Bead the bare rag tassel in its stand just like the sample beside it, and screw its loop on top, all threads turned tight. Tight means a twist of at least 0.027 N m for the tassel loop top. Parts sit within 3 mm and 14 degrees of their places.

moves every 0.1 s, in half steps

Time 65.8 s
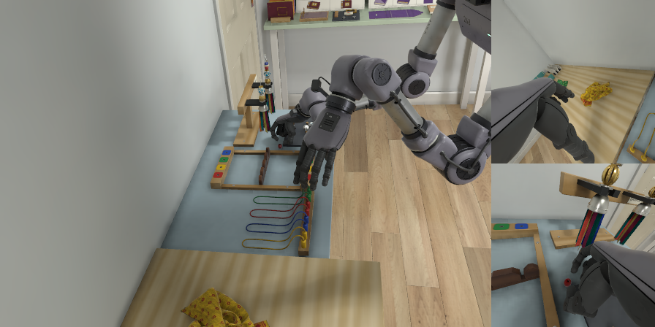C535 R506728602474593475439504579012t515527608i523566609m505543574r489540566l473537559e615669588 L522650455491600499561507579096t515512623i526395624m505394625r484394622l460398603e602657461

R485526497
R496522499
R500518500
hold
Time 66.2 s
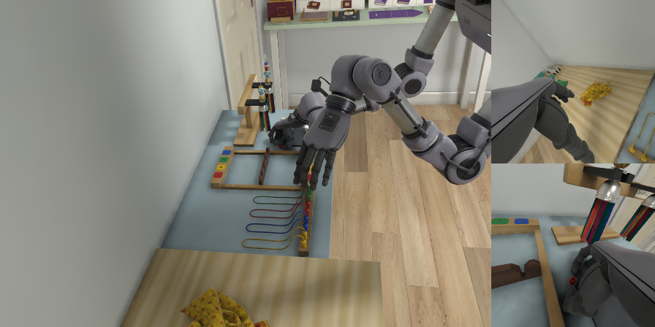C535 R505733602474593475439504579012t515527608i523566609m505543574r489540566l473537559e612668587 L522650455491600499561507579096t515512623i526395624m505394625r484394622l460398603e602657461

R500504500
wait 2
Rt500503500i500499500
R500500500t500506500i500495500
hold
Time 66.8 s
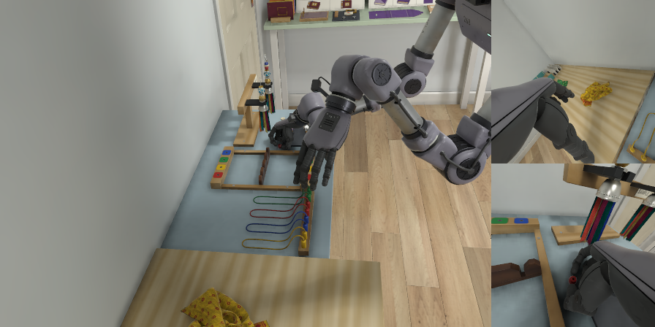C535 R505733602474593475439504579009t516530608i522564609m505543574r489540566l473537559e612668587 L522650455491600499561506579096t515512623i526395624m505394625r484394622l460398603e602657461

Rt500503500i500495500
Rt500501500i500495500
Rt500501500i500495500
Rt500498500i500499500
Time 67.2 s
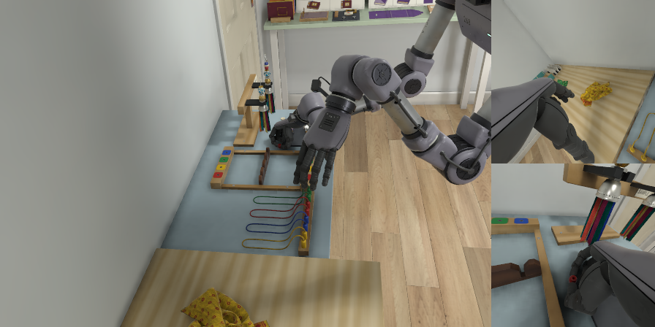C535 R505732602474593475439504579003t515532609i522558610m505543574r489540566l473537559e612668587 L522650455491600499561507579096t515512623i526395624m505394625r484394622l460398603e602657461

Rt500501499i500499499m500500499r500500499
Rt501504498i500497498m500500497r500500497l500501498
Rt501506497i500495497l500500497
Rm500500497r500500497
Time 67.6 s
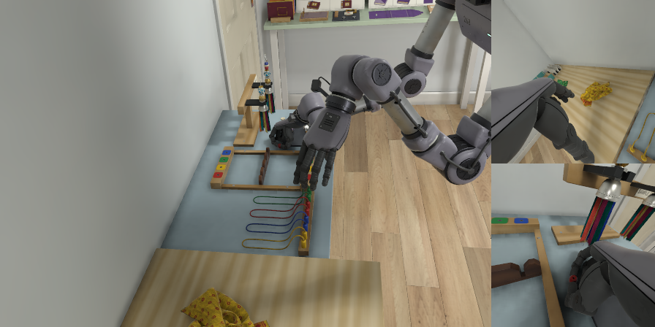C535 R505733602474593475439504579002t516533608i522557609m505543572r489540564l473538557e612668587 L522650455491600499561507579096t515512623i526395624m505394625r484394622l460398603e602657461

Rt501506498i500494497m500500497r500500497l500500498
Rm500500497l500500498
Rm500500497r500500497l500500498
Rm500500497l500501498
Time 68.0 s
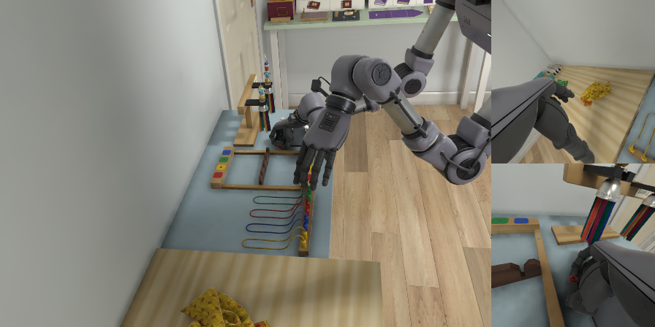C535 R505733602474593475439504579002t515534608i522557609m505543568r489540560l473538555e612668587 L522650455491600499561507579096t515512623i526395624m505394625r484394622l460398603e602657461

Rm500500497r500501497l500501498
R500492500
R502484500m500500497r500501498l500501498
R511470502
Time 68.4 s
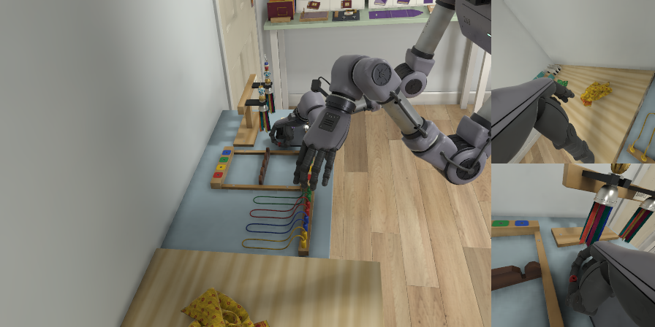C535 R505730602474593475439504579002t515534608i522557609m505543564r488541557l473539552e613668587 L522650455491600499561507579096t515512623i526395624m505394625r484394622l460398603e602657461

R522456506
R522434518m500501499r500501499l500501499
R517414527500498500500
R509402535
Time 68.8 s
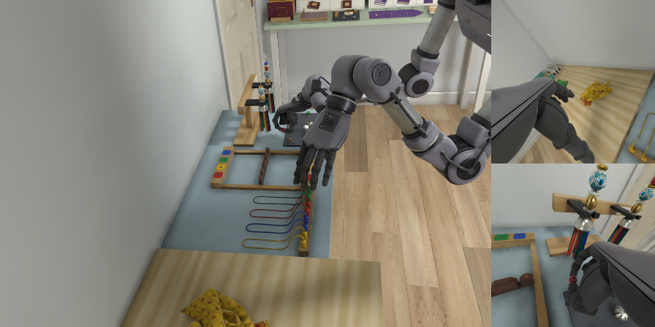C535 R509715606474593475438504579002t515534608i522557609m505544563r488542556l472540551e619670590 L522650455491600499561506579096t515512623i526395624m505394625r484394622l460398603e602657461

R506398540500498500500
R506398540500496498500
R503398538
R497398539
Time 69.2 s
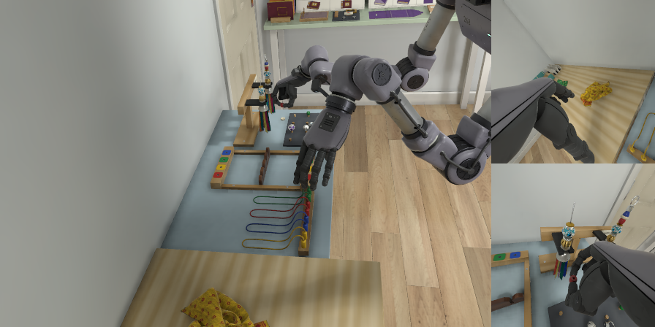C535 R510693614475593474437504578002t515534608i522557609m505544563r488542556l472540551e618669599 L522650455491600499561506579096t515512623i526395624m505394625r484394622l460398603e602657461

R490398543500496500500
R480402543
R469408541
R455416529500498500500
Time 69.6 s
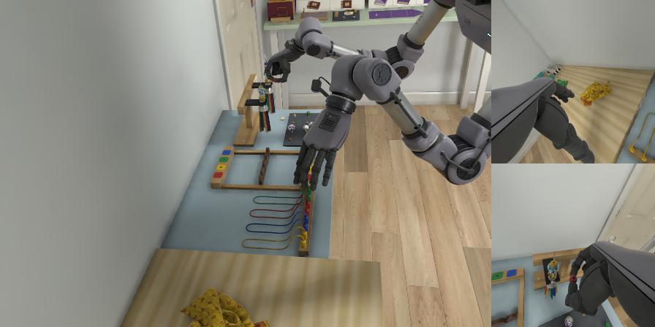C535 R507675622475593474436504576002t515534608i522557609m505544563r488542556l472540551e610664611 L522650455491600499561506579096t515512623i526395624m505394625r484394622l460398603e602657461

R450434514
R459458498
R473482489
R488496490
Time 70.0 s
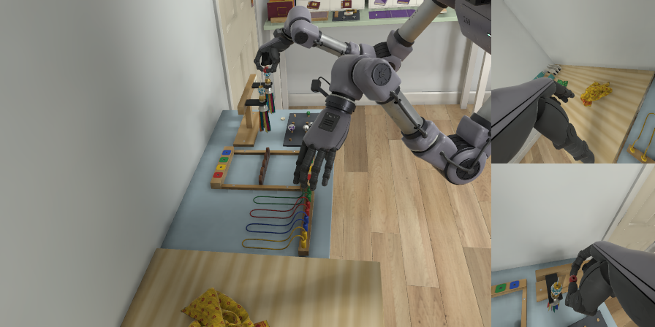C535 R498666622475593473435504576002t515534608i522557609m505544563r488542556l472540551e599659610 L522650455491600499561507579096t515512623i526395624m505394625r484394622l460398603e602657461

R495500495
hold
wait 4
R493500493
R486502489
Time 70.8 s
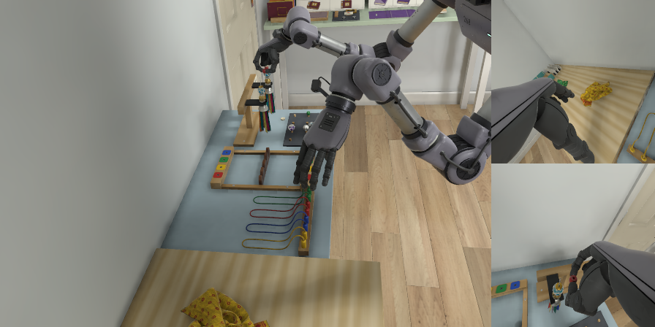C535 R497665622475593474435504576002t515534608i522557609m505544563r488542556l472540551e597658608 L522650455491600499561506579096t515512623i526395624m505394625r484394622l460398603e602657461

R481502485
R483502485
R488502488
R492502491
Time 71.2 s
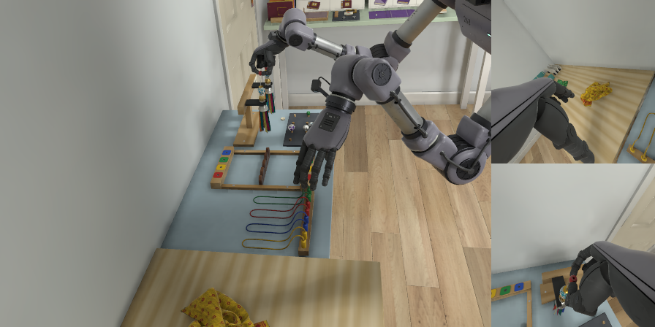C535 R493666619475593474435504576002t515534608i522557609m505544563r488542556l472540551e594658604 L522650455491600499561507579096t515512623i526395624m505394625r484394622l460398603e602657461

R495504497
R498506500
R500508500
R502512500
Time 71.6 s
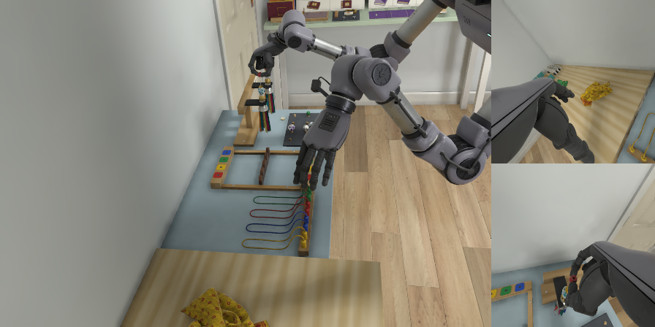C535 R493667618475593474435504576002t515534608i522557609m505544563r488542556l472540551e594658603 L522650455491600499561507579096t515512623i526395624m505394625r484394622l460398603e602657461

R500518500
R500524500
R500522500
R500520500
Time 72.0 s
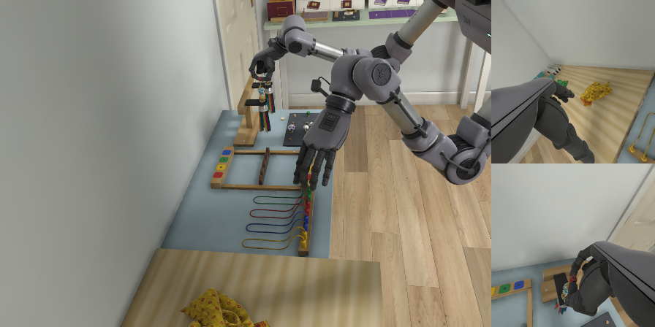C535 R493671618475593474435504576002t515534608i522557609m505544563r488542556l472540551e596659603 L522650455491600499561507579096t515512623i526395624m505394625r484394622l460398603e602657461

R500518500
R500520500
R500518500
R500512500
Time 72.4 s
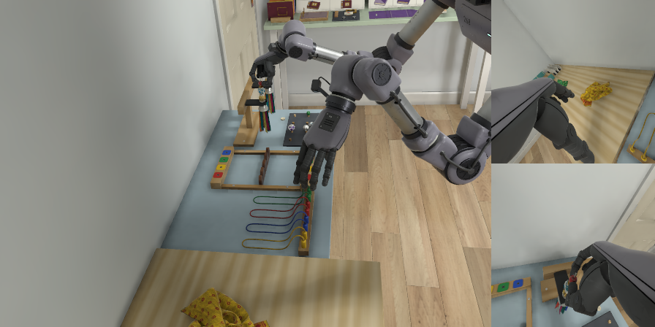C535 R493675618475593474435504576002t515534608i522557609m505544563r488542556l472540551e597660603 L522650455491600499561507579096t515512623i526395624m505394625r484394622l460398603e602657461

R500506500
hold
hold
Rt501504499i500496498
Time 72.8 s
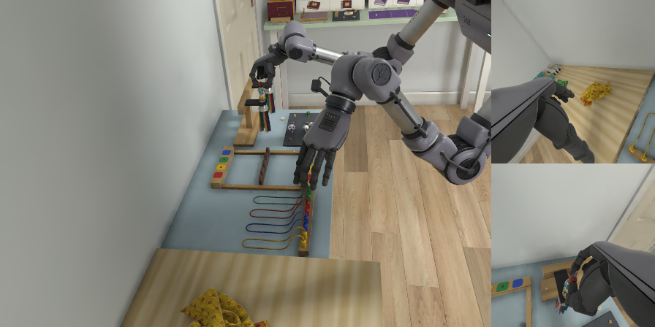C535 R493676618475593474435504576002t515534608i522557609m505544563r488542556l472540551e597660603 L522650455491600499561507579096t515512623i526395624m505394625r484394622l460398603e602657461

Rt500501500i500498500
Rt500499500i500501500
hold
Ri500501499
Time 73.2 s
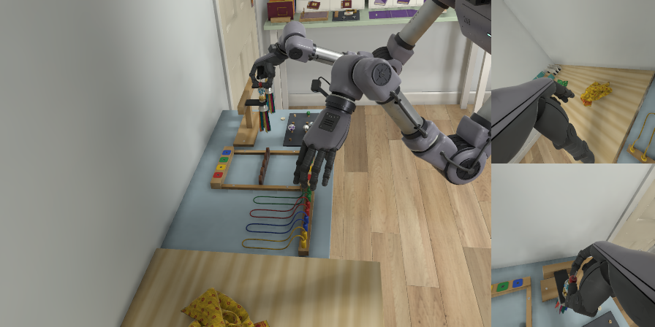C535 R493676618475593474435504576004t515532608i522558609m505544563r488542556l472540551e597660603 L522650455491600499561507579096t515512623i526395624m505394625r484394622l460398603e602657461

Rt500499500i500501500
Rt500497500i500503500
Rt500496500i500504500
Rt500497500m500500502r500499502l500499501
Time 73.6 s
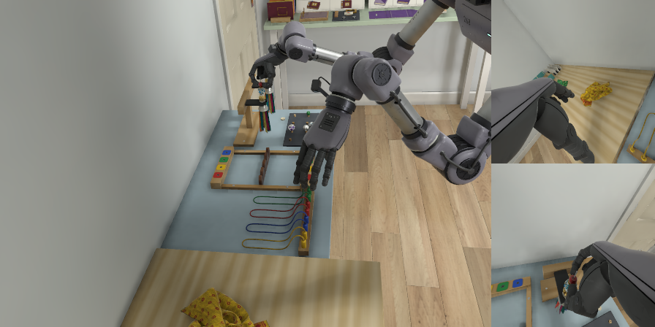C535 R493676618475593474435504576009t515529608i522562609m505544563r488542556l472540551e597660603 L522650455491600499561507579096t515512623i526395624m505394625r484394622l460398603e602657461

Rt501500500m500499506r500499505l500499504
Ri500501501m500498507r500498506l501498505
Rm500499507r500499506l501498505
Rm500500505r500499505l500499504
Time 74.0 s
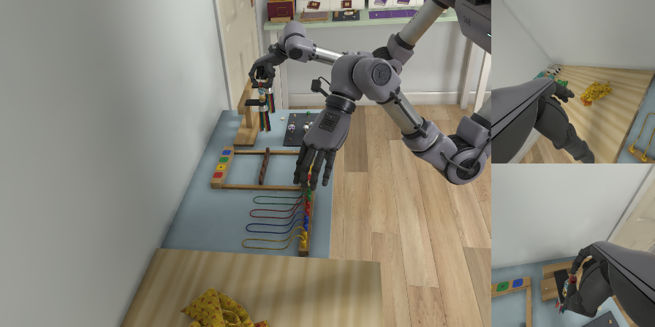C535 R493676618475593474435504576008t516530608i522563610m505543571r489540563l473537556e597660603 L522650455491600499561507579096t515512623i526395624m505394625r484394622l460398603e602657461

Rt500500501m500501504l500500503
Rr500500502l500500502
R502500502t499498501i500502500
R510496508t500496500i501504500l500500501
R519494517
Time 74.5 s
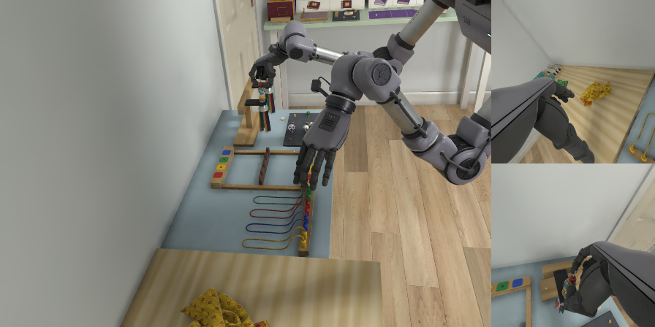C535 R493676618475593474435504576010t515529609i522564610m505543574r489540566l473537559e598660604 L522650455491600499561507579096t515512623i526395624m505394625r484394622l460398603e602657461

R536494530
R552500539502504498500
R561526543504516497500
R561558541503528495500
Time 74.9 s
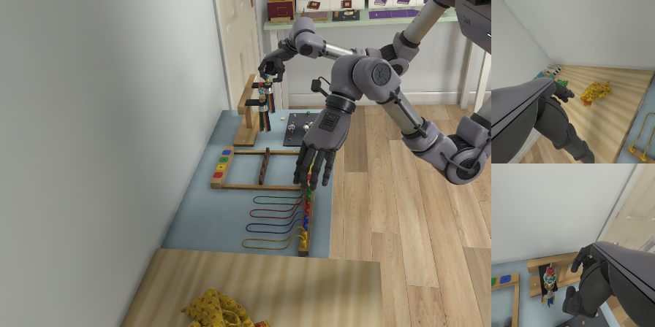C535 R503677627475594476439504579015t516526608i523567610m505543574r489540566l473538560e607662612 L522650455491600499561506579096t515512623i526395624m505394625r484394622l460398603e602657461

R553578543503534493500
R544586547505536493500
R530588551505536493500
R520590553505538493500
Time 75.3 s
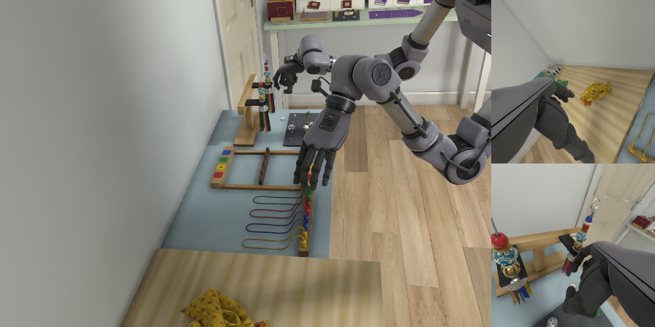C535 R513695637474595485461504592015t516526608i523567610m505543574r489540566l473538560e615665612 L522650455491600499561506579096t515512623i526395624m505394625r484394622l460398603e602657461

R513592557505538493500
R511590555504536491500
R510580551502534491500
R511572545503532493500
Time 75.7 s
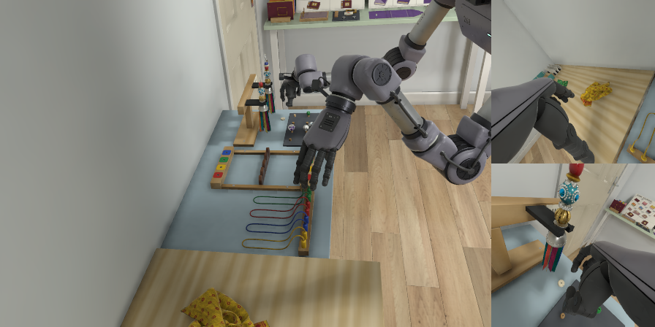C535 R516714649477597494487503599015t516526608i523567610m505543574r489540566l473538560e611664611 L522650455491600499561507579096t515512623i526395624m505394625r484394622l460398603e602657461

R508552533503524495500
R506534519502516498500
R502514508
hold
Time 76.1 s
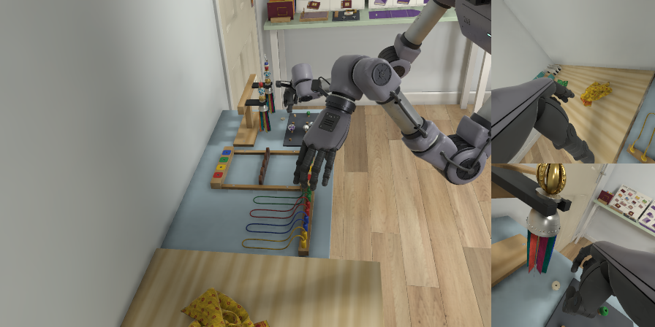C535 R517722654479598498500502600015t516526608i523567610m505543574r489540566l473538560e606663610 L522650455491600499561507579096t515512623i526395624m505394625r484394622l460398603e602657461

hold
hold
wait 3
R494508501
R487518498500500498500
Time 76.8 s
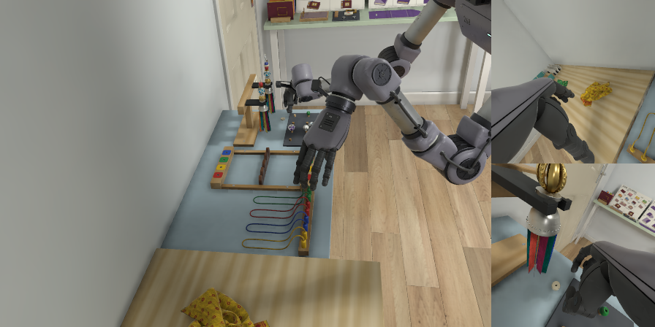C535 R517722654479598498500502600015t516526608i523567610m505543574r489540566l473538560e606663609 L522650455491600499561506579096t515512623i526395624m505394625r484394622l460398603e602657461

R479530498
R475536497
R479534498
R489526498
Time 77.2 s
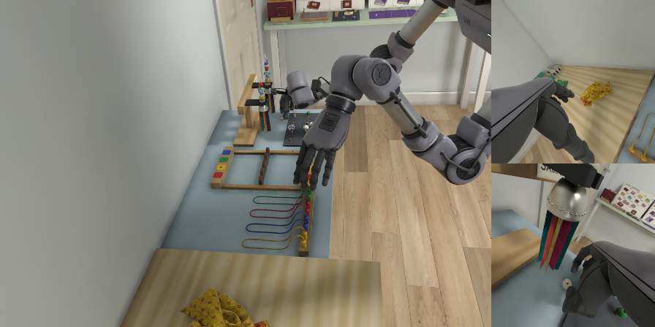C535 R512729653480598497500503600015t516526608i523567610m505543574r489540566l473538560e598659606 L522650455491600499561507579096t515512623i526395624m505394625r484394622l460398603e602657461

R498522498
R500520498
hold
R500502500
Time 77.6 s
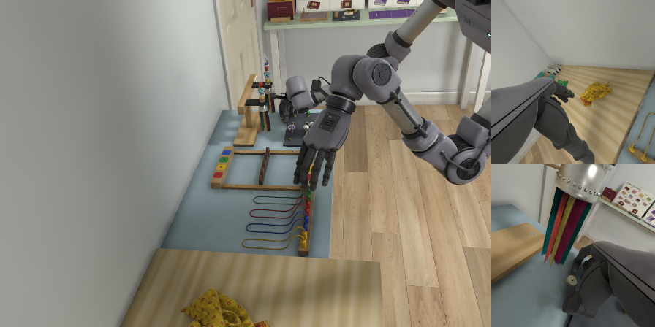C535 R512733653480598498500502600015t516526608i523567610m505543574r489540566l473538560e595658605 L522650455491600499561507579096t515512623i526395624m505394625r484394622l460398603e602657461

hold
hold
Rt500502500i500498500
Rt500505500i500495500
hold
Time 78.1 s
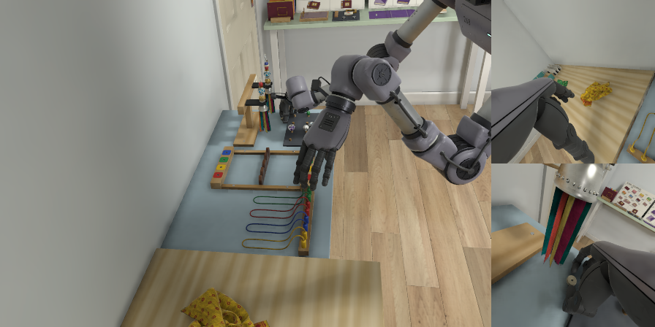C535 R512733653480598498500502600012t516528608i523565610m505543574r489540566l473538560e595658605 L522650455491600499561507579096t515512623i526395624m505394625r484394622l460398603e602657461

Ri500495500
Ri500495500
Rt500501500i500495500
Rt500502500i500495500
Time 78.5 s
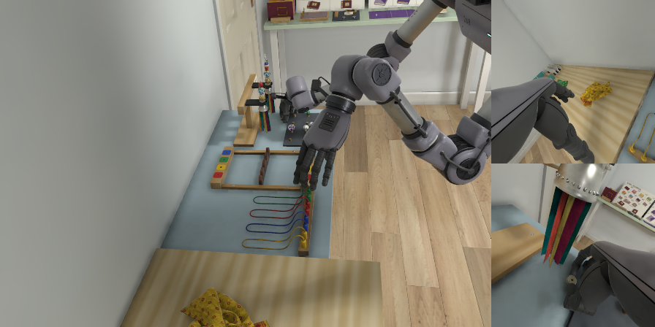C535 R512733653480598498500502600006t516530608i522559610m505543574r489540566l473538560e596658605 L522650455491600499561507579096t515512623i526395624m505394625r484394622l460398603e602657461

Rt500501499i500498499
Rt500503498i500498497m500500498r500500498l500500498
Rm500500497r500500497
Rt501505498i500495498m500500497l500500497
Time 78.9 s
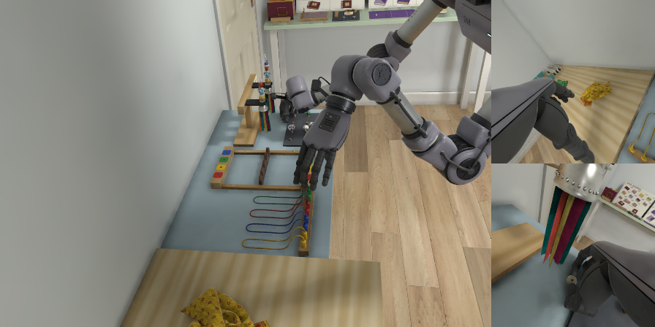C535 R512733653480598498500502600005t515531608i522559609m505544572r489540564l473538558e596658605 L522650455491600499561507579096t515512623i526395624m505394625r484394622l460398603e602657461

Rt501506499m500500497r500500497
Ri500494498m500500497r500500497l500500498
Rt501507498i500493497m500500497l500500498
R500494500t501507497m500500497r500501498l500500498
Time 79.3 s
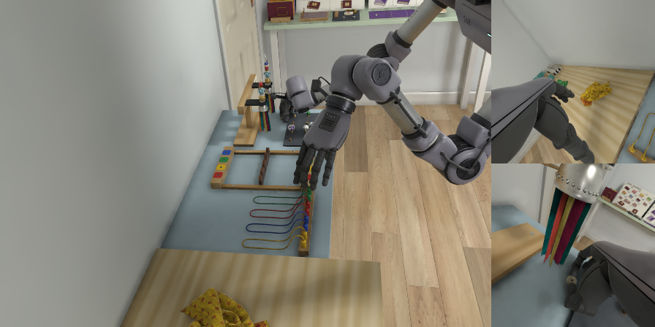C535 R512733653480598498500502600005t515531608i522558610m505544568r489540560l473538555e596658605 L522650455491600499561507579096t515512623i526395624m505394625r484394622l460398603e602657461

R500484500t501508497i499492496m500500497r500501498l500501498
R508466500t501509497i499491496m500500497r500501498l500501498
R518448497
R517428482500488500500t502510496m500501498r500501498l500501498
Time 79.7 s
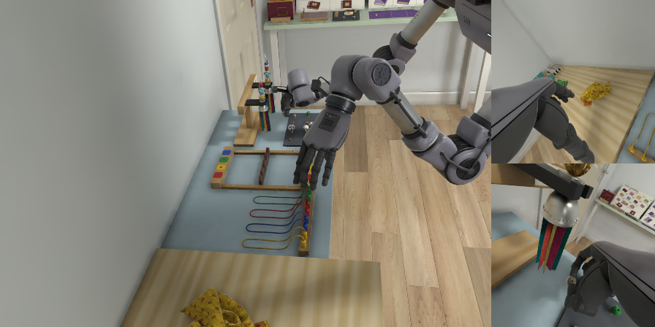C535 R514724652480598498499502600004t515531609i522556609m505544565r488541558l473539553e601661607 L522650455491600499561506579096t515512623i526395624m505394625r484394622l460398603e602657461

R506410468500476500500
R498402458500468498500
R495400452500464498500i499494497m500501499r500501499l500501499
R492400449500464500500
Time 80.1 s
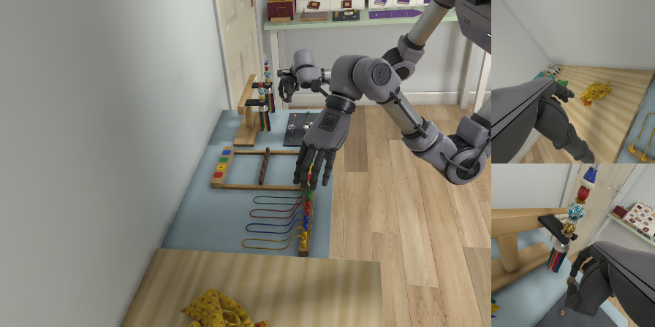C535 R514706644481598494479502598004t515531609i522556609m505545564r488542557l472540551e610664609 L522650455491600499561506579096t515512623i526395624m505394625r484394622l460398603e602657461

R490398449500464500500
R484398450500462498500
R477398454500462498500
R465402458498466500500
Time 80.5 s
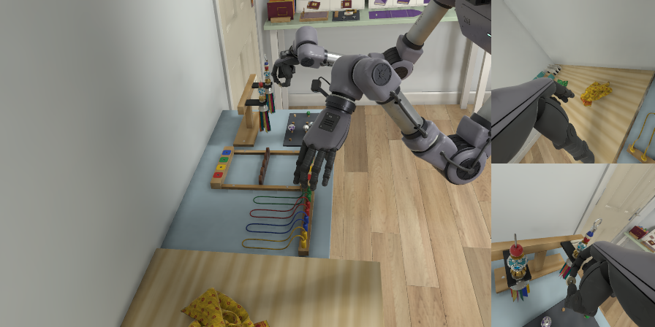C535 R511682633484598489452502587005t515531609i522556609m505545563r488543556l472540551e609664609 L522650455491600499561506579096t515512623i526395624m505394625r484394622l460398603e602657461

R456406460498468500500t502509495i500496498
R445418460500472500500t502508496i500497499
R444438462500478500500t502505497i500499500
R455462468m500499501l500500501
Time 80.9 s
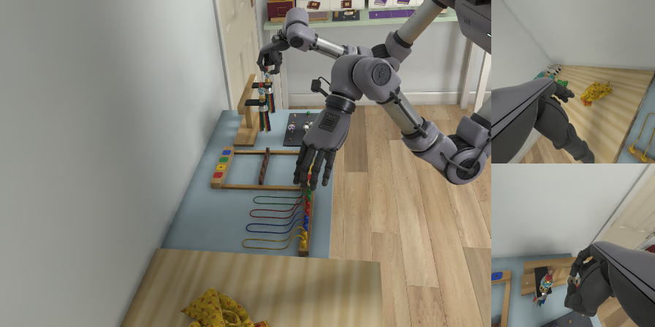C535 R500667624486598486436502577005t516532609i522557610m505545563r488543556l472540551e596658605 L522650455491600499561507579096t515512623i526395624m505394625r484394622l460398603e602657461

R472482479498496500500t501505497r500499501
R488496488l500499501
hold
hold
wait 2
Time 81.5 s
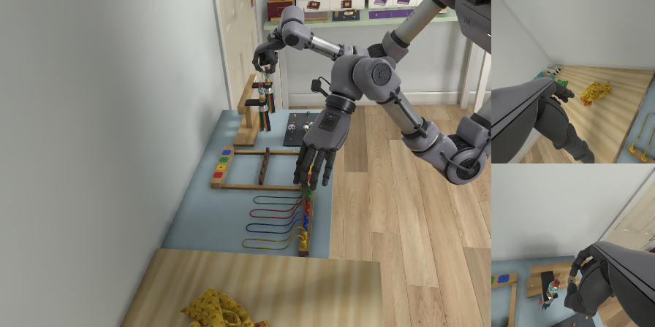C535 R497665622486598485436503577004t516532609i522558610m505544564r488542557l472539552e592656602 L522650455491600499561507579096t515512623i526395624m505394625r484394622l460398603e602657461

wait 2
R493500495
R488498490
R483498487
R485498487
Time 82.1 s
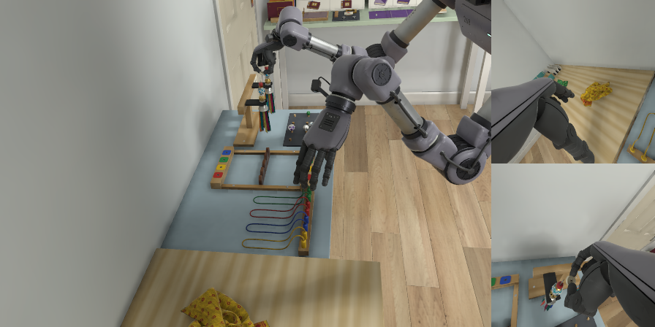C535 R495665620486598485436503577004t516532609i522558610m505544564r488542557l472539552e590655600 L522650455491600499561507579096t515512623i526395624m505394625r484394622l460398603e602657461

R490500490
R493502493
R496502499
R498504500
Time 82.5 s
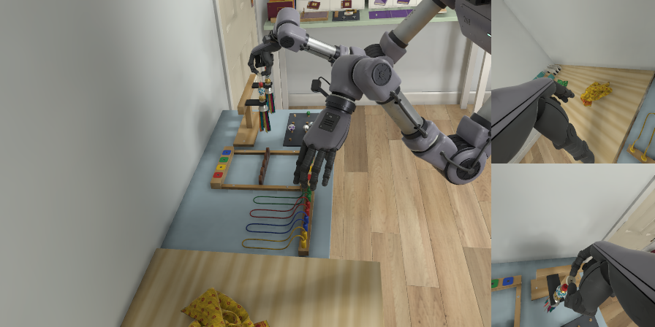C535 R494665619486598485436503577004t516532609i522558610m505544564r488542557l472539552e589655598 L522650455491600499561507579096t515512623i526395624m505394625r484394622l460398603e602657461

R500508500
R502512500
R500518500
R500524500
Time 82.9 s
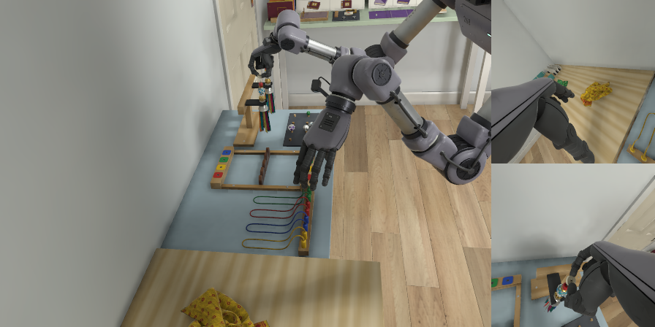C535 R493668619486598485436503577005t516532609i522558610m505544564r488542557l472539552e590655598 L522650455491600499561506579096t515512623i526395624m505394625r484394622l460398603e602657461

R500522500
R500514500
R500508500
R500506500
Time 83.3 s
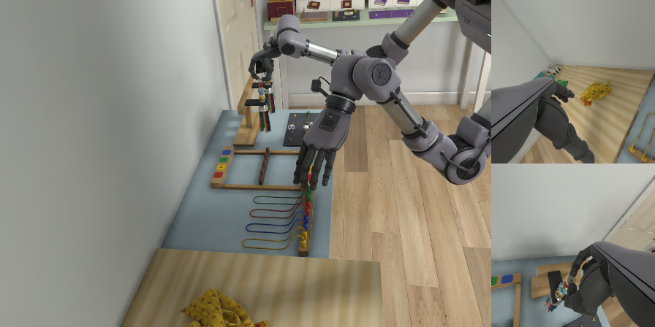C535 R493671619486598485436503577005t516532608i522558610m505544564r488542557l472539552e591656598 L522650455491600499561507579096t515512623i526395624m505394625r484394622l460398603e602657461

R500506500
R500502500
hold
hold
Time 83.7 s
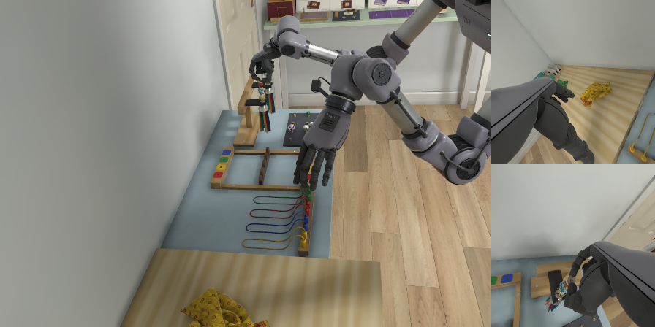C535 R493672619486598485436503577005t516532608i522558610m505544564r488542557l472539552e591656598 L522650455491600499561507579096t515512623i526395624m505394625r484394622l460398603e602657461

Rt501503498m500500501r500500501
Rt500501500i500499500r500500501
Rt500499500i500501500m500500499r500500499
Rm500500499r500500499
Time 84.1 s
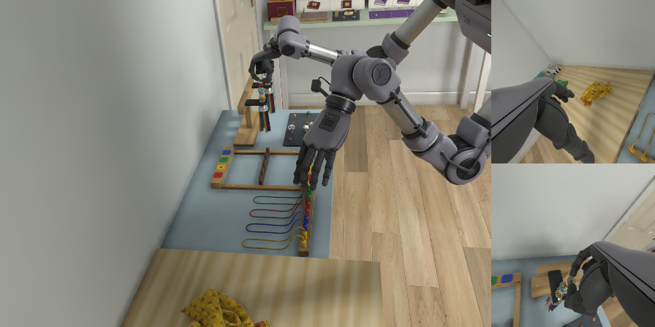C535 R493672619486598485436503577006t516531609i522558610m505544564r488542557l472539552e591656598 L522650455491600499561507579096t515512623i526395624m505394625r484394622l460398603e602657461

Rt500499500i500501500
Rt500499500i500502500
Rt500497500i500503500
Rt500495500i501507500m500499503r500499503l500499502
